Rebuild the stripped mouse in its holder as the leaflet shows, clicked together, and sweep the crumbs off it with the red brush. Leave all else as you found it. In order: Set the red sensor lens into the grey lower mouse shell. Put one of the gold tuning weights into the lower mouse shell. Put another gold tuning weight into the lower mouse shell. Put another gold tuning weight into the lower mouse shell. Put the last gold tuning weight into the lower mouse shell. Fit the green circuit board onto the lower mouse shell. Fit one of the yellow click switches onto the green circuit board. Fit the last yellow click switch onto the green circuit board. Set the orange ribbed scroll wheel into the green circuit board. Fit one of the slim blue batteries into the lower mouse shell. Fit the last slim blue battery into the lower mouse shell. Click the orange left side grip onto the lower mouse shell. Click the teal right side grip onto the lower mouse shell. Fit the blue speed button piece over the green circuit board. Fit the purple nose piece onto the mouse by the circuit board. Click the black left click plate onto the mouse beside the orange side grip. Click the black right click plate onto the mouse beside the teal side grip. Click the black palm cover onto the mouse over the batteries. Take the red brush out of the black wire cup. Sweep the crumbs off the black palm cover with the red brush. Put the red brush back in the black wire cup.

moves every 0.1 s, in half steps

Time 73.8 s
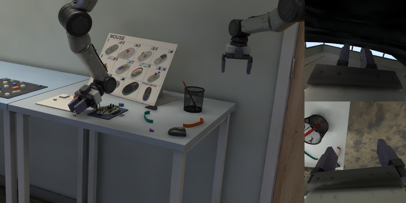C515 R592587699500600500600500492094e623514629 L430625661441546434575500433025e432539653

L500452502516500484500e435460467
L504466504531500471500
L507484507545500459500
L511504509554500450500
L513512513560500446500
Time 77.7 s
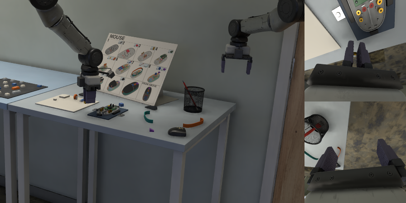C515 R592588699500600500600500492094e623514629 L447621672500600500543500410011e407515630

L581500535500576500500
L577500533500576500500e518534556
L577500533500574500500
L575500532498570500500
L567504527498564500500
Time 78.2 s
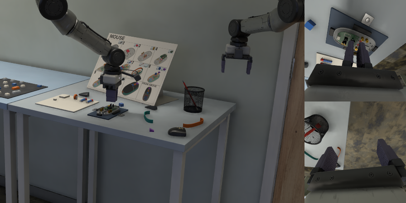C515 R592588699500600500600500492094e623514629 L468621681500600500474500403011e412525644

L548516519500548500500
L527526511500528500500
L512522503
L504514500500502500500
hold
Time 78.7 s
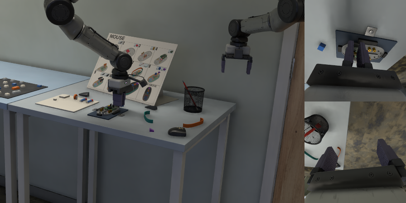C515 R592588699500600500600500492094e623514629 L473626683500600500457500410011e418529651

hold
hold
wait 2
L500504500
L498508500
L500512500
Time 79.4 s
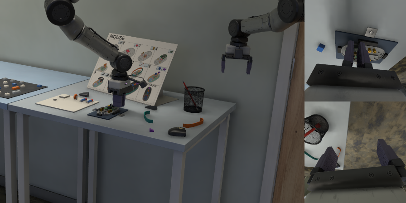C515 R592588699500600500600500492094e623514629 L473627683500600500457500410011e418530651

L500514500
L500510500
L500504500500500498500
L500502500
hold
L500504500
L500506500
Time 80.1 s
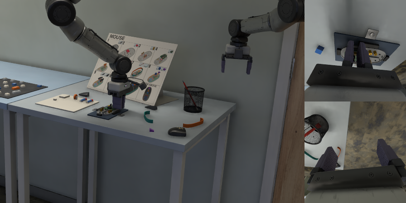C515 R592588699500600500600500492094e623514629 L473629683501600500457500410011e419530651

L500512500
L500516500
hold
hold
L500508500
L500504500500502498510
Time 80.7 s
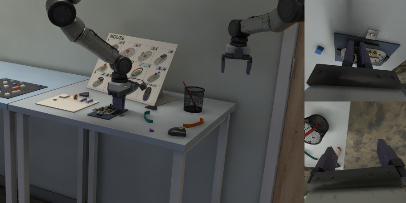C515 R592588699500600500600500492094e623514629 L473629684500600500457500410011e419531651

L500502500500502500504
hold
hold
hold
hold
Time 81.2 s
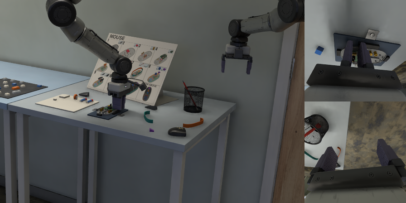C515 R592587699500600500600500492094e623514629 L473629684500600500456500410015e419531652

hold
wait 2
L500480500
L498462502500496500503
L483464512500484498500
L469474523498470498500
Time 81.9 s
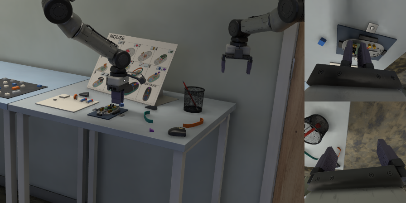C515 R592588699500600500600500492094e623514629 L471623685501600500464500407015e416528650

L460486532498462498500
L456496535500458500500
L454500535500454500500
L454500533500454498500
L452500533500456498500
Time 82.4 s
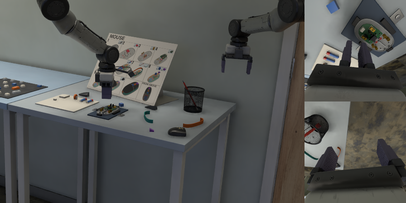C515 R592587699500600500600500492094e623514629 L460622694502600500501500400019e413525649

L454500535500456500500
L454500537500454500500
L456500535500456498500
L454500533502456498500
L454500535502456500500
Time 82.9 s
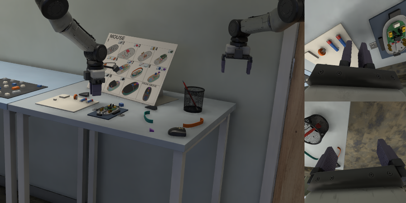C515 R592588699500600500600500492094e623514629 L446622704503600502546500411019e411524649

L454500535500454500500
L454498535500454498500
L454498535502456498500
L454500535502456500500
L456500535500456500500
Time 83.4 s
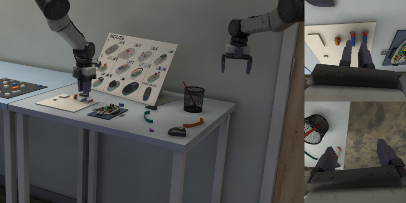C515 R592588699500600500600500492094e623514629 L433622714503600503579500439019e412524651

L456500535500458500500
L458498532502460500500e500500516
L465498524502466500500
L480500514500482500500
hold
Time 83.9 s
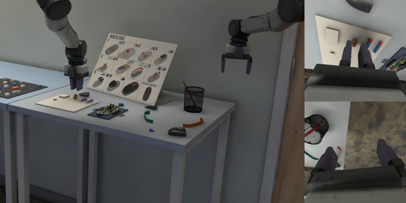C515 R592588699500600500600500492094e623514629 L424621720502600504593500464019e412525654

hold
hold
hold
L500514500500510500500
L502528502500518500500
L502528502500514500500
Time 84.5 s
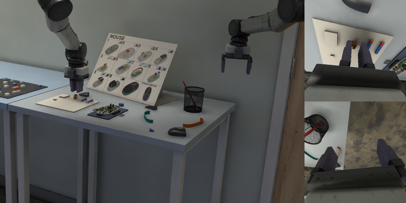C515 R592588699500600500600500492094e623514629 L424624720502600504590500457019e414526656

L500518500
L498510500
L500508502
hold
hold
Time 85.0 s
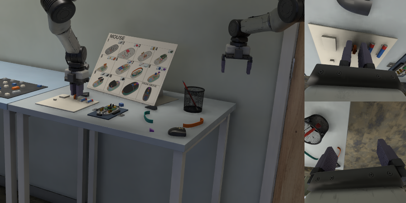C515 R592588699500600500600500492094e623514629 L424628720502600504589500455019e416527658

L500500500500500500481
hold
hold
hold
hold
hold
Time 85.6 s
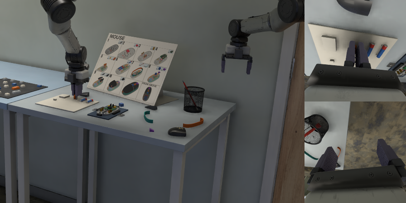C515 R592588699500600500600500492094e623514629 L424628720502600504589500455006e416527658

hold
hold
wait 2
L500480500
L502460496
L520452482
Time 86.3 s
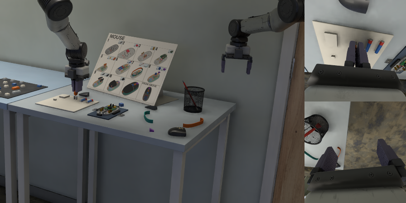C515 R592588699500600500600500492094e623514629 L425622720502600504589500455006e413525656

L546458465
L572476446500498500500
L590494433
L598502428
L598500428
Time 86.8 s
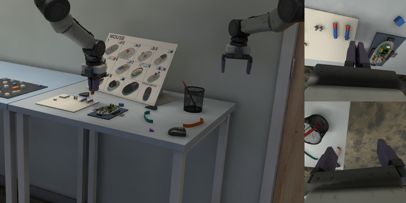C515 R592588699500600500600500492094e623514629 L447617704502600504590500456006e413525643

L596500428
L592502432500498500500
L574508448
L550512465
L524512483
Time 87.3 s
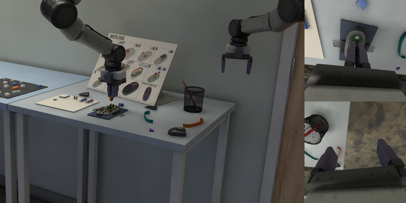C515 R592588699500600500600500492094e623514629 L467619690502600505590500457006e421530634

L507510493
L498506500
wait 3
L500500500
hold
hold
L500502500
L500506500
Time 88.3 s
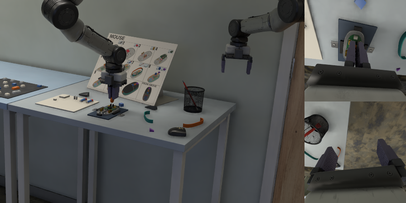C515 R592588699500600500600500492094e623514629 L467620689502600504590500457006e422531634

L502508500
L502510500
L500512500
L500512500
L500510500
